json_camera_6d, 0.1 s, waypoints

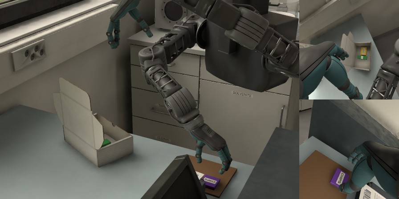R 195 200 1366, 1 89 45, 88 21 -43, 67, tips 15 6 124, 21 88 125, 4 87 126, -13 88 121. L -55 -193 1379, 32 89 33, 91 -20 -35, 96, tips 15 12 123, 21 -106 124, 4 -106 125, -12 -107 122. Base. Camera 859, -1 -90 -43
{"right": {"position": [0.195, 0.200, 1.366], "rotation": [0.483, -0.394, 0.782, 0.875, 0.212, -0.435], "gripper": 0.067, "thumb": [0.015, 0.006, 0.124], "index": [0.021, 0.088, 0.125], "middle": [0.004, 0.087, 0.126], "ring": [-0.013, 0.088, 0.121]}, "left": {"position": [-0.055, -0.193, 1.379], "rotation": [0.241, -0.419, 0.876, 0.915, -0.203, -0.349], "gripper": 0.096, "thumb": [0.015, 0.012, 0.123], "index": [0.021, -0.106, 0.124], "middle": [0.004, -0.106, 0.125], "ring": [-0.012, -0.107, 0.122]}, "base": [0.000, 0.000, 0.000]}

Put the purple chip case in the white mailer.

{"right": {"position": [0.196, 0.224, 1.376], "rotation": [0.483, -0.390, 0.784, 0.876, 0.209, -0.435], "gripper": 0.066, "thumb": [0.015, 0.006, 0.124], "index": [0.021, 0.088, 0.125], "middle": [0.004, 0.088, 0.126], "ring": [-0.013, 0.089, 0.121]}, "left": {"position": [-0.054, -0.193, 1.379], "rotation": [0.240, -0.419, 0.876, 0.915, -0.203, -0.348], "gripper": 0.096, "thumb": [0.016, 0.012, 0.123], "index": [0.021, -0.106, 0.125], "middle": [0.004, -0.107, 0.125], "ring": [-0.013, -0.106, 0.122]}, "base": [0.000, 0.000, 0.000]}
